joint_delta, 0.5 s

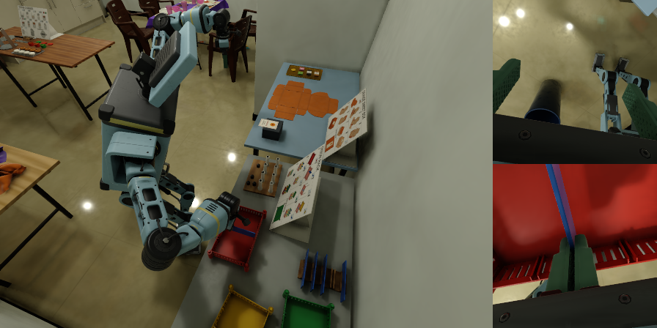R joints 96 76 -100 123 -109 70 -103, 361 -364 83, 0 0 -100, -45 -90 0, 3. L joints 14 125 25 97 126 -96 20, 412 434 482, 0 0 -100, 0 -100 0, 110. Torso joints 430. Base. Camera 372 -850 1070, 8 65 -75, 99 -12 0

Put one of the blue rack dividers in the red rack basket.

R484492495486489481500497 B500500500
